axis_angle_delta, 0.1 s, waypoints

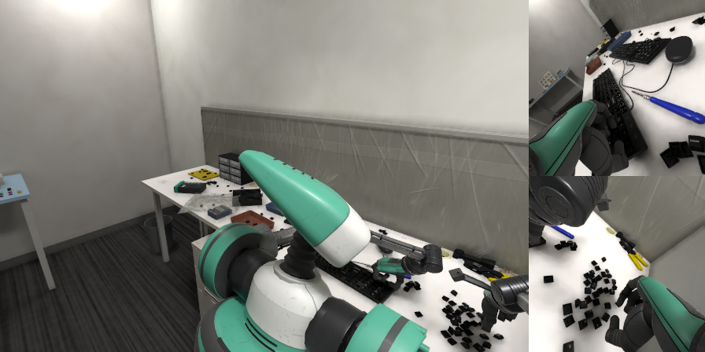R 551 -288 87, 1 1 -100, 99 14 1, 10, tips 18 29 107, 17 65 108, 7 43 74, -10 40 66, -22 39 59. L 578 -9 28, 0 13 -99, -3 -99 -13, 13, tips 17 -27 106, 17 -66 108, 7 -43 74, -10 -40 66, -22 -40 59. Base. Camera -255 -308 702, 64 70 -33, 74 -68 -1

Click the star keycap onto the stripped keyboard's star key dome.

right position: 0.0 0.1 0.0; gripper: 1.1; thumb: -0.1 0.0 0.0; index: 0.0 -0.1 0.0; middle: 0.0 0.0 0.0; ring: 0.0 0.0 0.0; little: 0.0 0.0 0.0
left position: 0.2 1.1 -0.2; rotation: -0.90 -0.11 0.42 0.7; gripper: 2.7; thumb: -0.1 0.9 0.1; index: -0.1 -0.9 -0.1; middle: 0.0 0.0 -0.1; ring: 0.0 0.0 0.0; little: 0.0 0.0 0.0
base: 0.0 0.0 0.0
